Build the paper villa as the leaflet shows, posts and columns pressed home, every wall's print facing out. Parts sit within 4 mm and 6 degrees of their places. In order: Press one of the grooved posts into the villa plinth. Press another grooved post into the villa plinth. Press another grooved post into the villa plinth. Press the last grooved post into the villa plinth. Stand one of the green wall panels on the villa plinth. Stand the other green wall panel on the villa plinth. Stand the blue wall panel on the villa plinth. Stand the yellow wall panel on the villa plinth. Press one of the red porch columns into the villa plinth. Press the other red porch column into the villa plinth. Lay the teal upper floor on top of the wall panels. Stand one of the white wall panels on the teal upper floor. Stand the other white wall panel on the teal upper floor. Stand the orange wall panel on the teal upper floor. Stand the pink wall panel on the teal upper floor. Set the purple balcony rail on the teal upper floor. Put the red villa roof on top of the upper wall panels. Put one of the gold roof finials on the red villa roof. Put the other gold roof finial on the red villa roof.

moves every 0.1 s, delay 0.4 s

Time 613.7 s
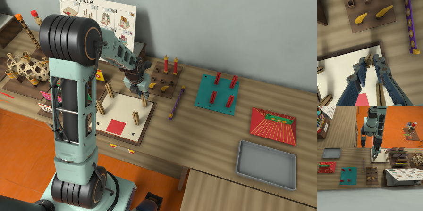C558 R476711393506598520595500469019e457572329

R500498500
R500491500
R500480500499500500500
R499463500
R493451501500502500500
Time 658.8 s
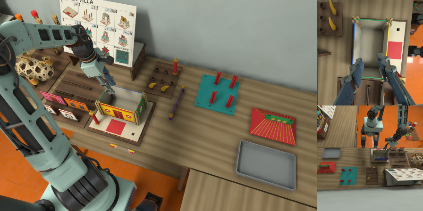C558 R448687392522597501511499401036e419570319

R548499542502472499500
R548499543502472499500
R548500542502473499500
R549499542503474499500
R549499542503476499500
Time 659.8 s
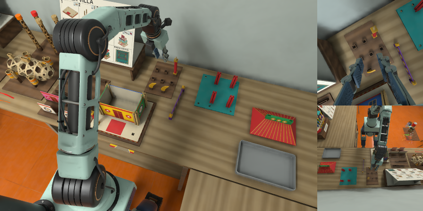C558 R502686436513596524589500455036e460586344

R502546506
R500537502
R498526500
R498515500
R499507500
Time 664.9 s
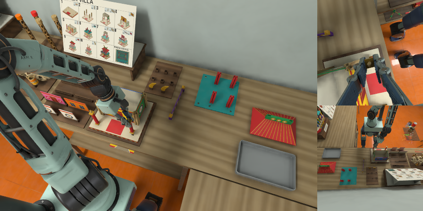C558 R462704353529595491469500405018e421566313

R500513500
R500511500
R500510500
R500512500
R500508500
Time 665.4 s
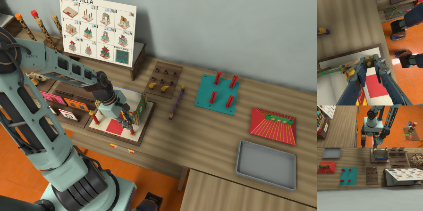C558 R462711353529595491469500405018e419570319

R500503500
R500501500
hold
hold
R500500500500500500500
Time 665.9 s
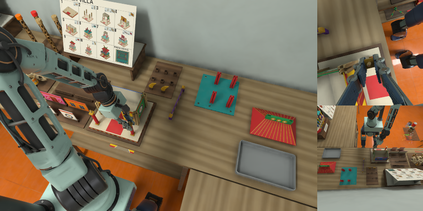C558 R462712353529595491469500405018e418571319

hold
hold
hold
R500500500500500500524
hold
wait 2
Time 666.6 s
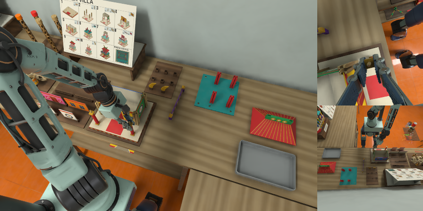C558 R462712353529595491469500405018e418571319

hold
hold
R500498500
R500490500
R500478500
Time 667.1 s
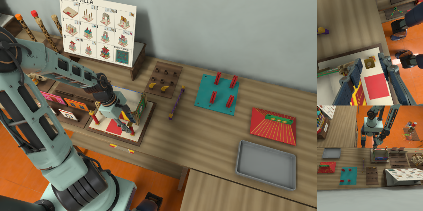C558 R462712353529595491469500405042e418571319

R501462501
R506452503500500501500
R521457510500500501500
R537471520500500502500
R548489526500500503500
R553503528500500503500
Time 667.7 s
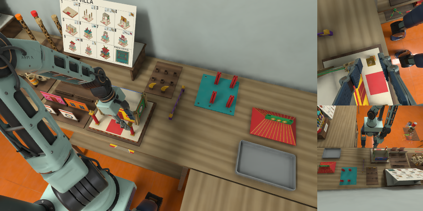C558 R463699353528595491469500405042e425562306

R554509528501500503500
R554510529502500504500
R555510529502500505500
R555510529502500505500
R553510528503499505500
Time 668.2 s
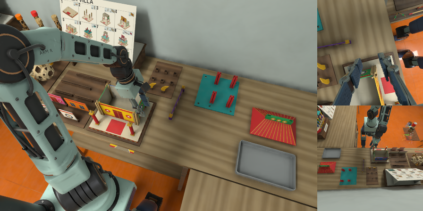C558 R485690364523597492469499405042e435565317

R554510528503499505500
R554510528502500505500
R554510529502500505500
R553511530503500505500
R553510529503500505500
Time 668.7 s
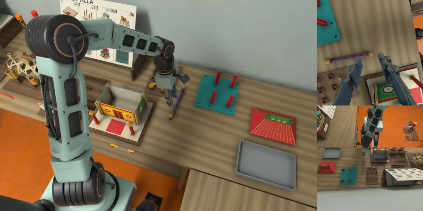C558 R515695379513599495470499405042e456577336

R553510529502499504500
R551511528502500503500
R545516525502500502500
R536520520502500501500
R520521512502500501500
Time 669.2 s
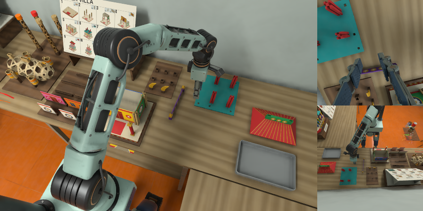C558 R545701393502600497470498405042e482599346

R506519505
R500511502
hold
R500500500
hold
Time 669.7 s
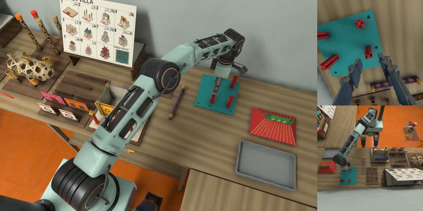C558 R563710402498600499470498405042e500623347

R500501500
R500508501
R501517501501500499500
R501525500
R500527500
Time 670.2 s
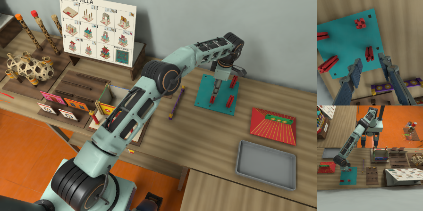C558 R563712403499600500470499405042e499622347

R500522500
R500514500
R500506500
hold
hold
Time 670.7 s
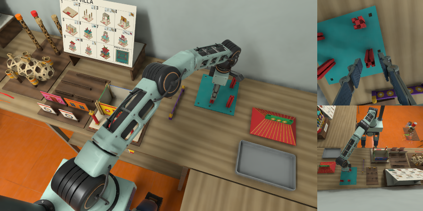C558 R564723403499600501470500405042e500628348

hold
R500500500500500500460
R500500500500500500460
R500500500500500500460
hold
hold
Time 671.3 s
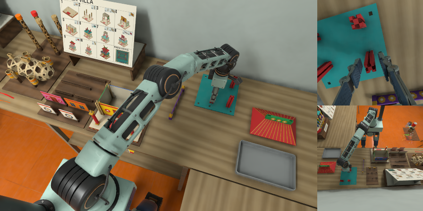C558 R564725403499600501470501405042e500629348

hold
R500494500
R500483500
R497468499500499500500
R489454496500498500500
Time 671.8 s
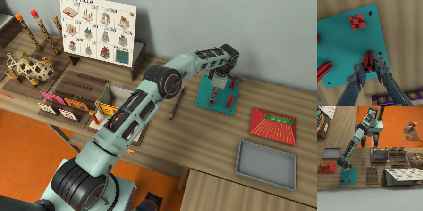C558 R564725403499600501470501405019e500629348

R476449492500493500500
R460455486499487500500
R450464482499483500500e458441489
R446467481499479500500e458446484
R446467481498476501500
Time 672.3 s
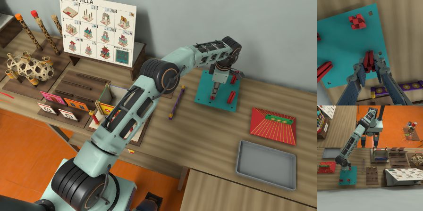C558 R560710402500600501473501404019e494612347

R445468481498474501500
R446469481499472501500
R445468481499471501500
R443473480499469501500
R442482480499468500500
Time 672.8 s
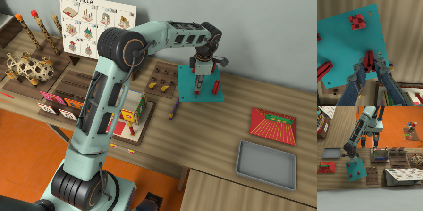C558 R533690393500600501510501401019e472582337

R439489479499468500500
R438494479498468501500
R437496479499469501500
R438496479499472501500
R441498479499477501500
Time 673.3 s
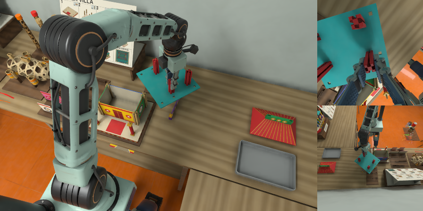C558 R502677383500600501562500422019e457565317

R447502481499483501500
R462509487500488501500
R481515494
R495515499
hold
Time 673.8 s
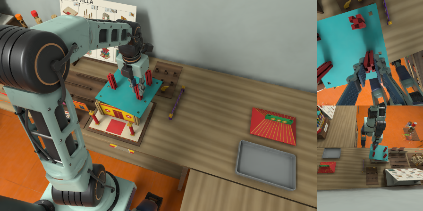C558 R468675373500600499593500462019e449558301

R500501500500500500500
hold
hold
R500504500500499501500
R500508500501499501500
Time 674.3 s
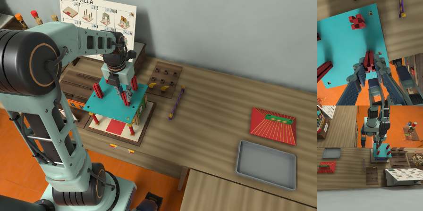C558 R461681370499600499595500469019e448558302

R500511500
R500511500
R500511500
R500509500
R500509500
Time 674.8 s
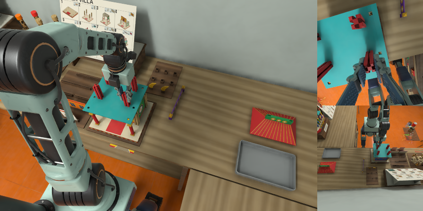C558 R461683371499600500595501470019e448559303

R500510500
R500510500500500501500
R500507500
R500505500
R500503500
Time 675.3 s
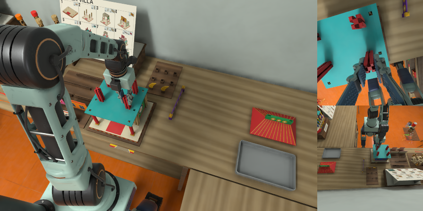C558 R461689370499600500595501470019e448560307

hold
hold
R500501500500500500517
hold
hold
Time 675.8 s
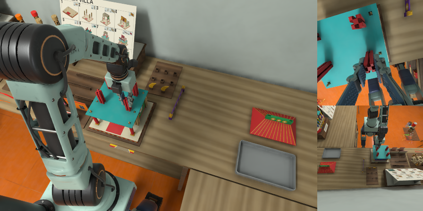C558 R461692371498600500595501470019e449561309

hold
hold
hold
R500495500
R500486500
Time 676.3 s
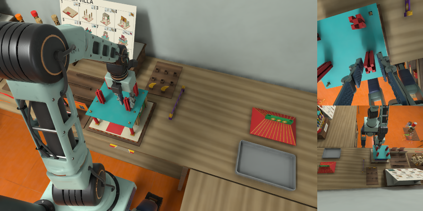C558 R461692371499600500595501470036e449561309

R500472500
R499457500
R487456500500505500500
R467468500500514500500
R450483501499522500500
R443495502499529500500
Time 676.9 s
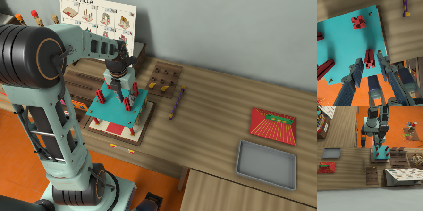C558 R461683371499600500595501470036e448558301

R444501502500533500500
R446503501500534500500
R449506500500535501500
R451511500500535501500
R453520501500534501500
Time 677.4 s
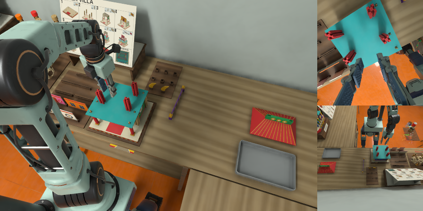C558 R439671372499600500578500437036e444557296

R453531501500532501500
R454538501500531501500
R454540501500529501500
R454539501501526501500e464519522
R455540500501522501500e462521519
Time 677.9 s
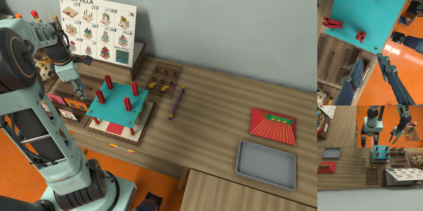C558 R412678373500600500525499403036e435561306

R462543500501517501500
R476547501501510501500
R489545501500505501500
R496539501
R500530500501500501500
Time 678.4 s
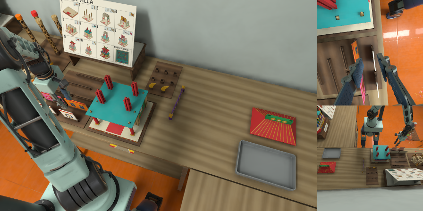C558 R387700374501600499476499403036e415572319

R501520500
R501511500
R501504500
hold
R500500500
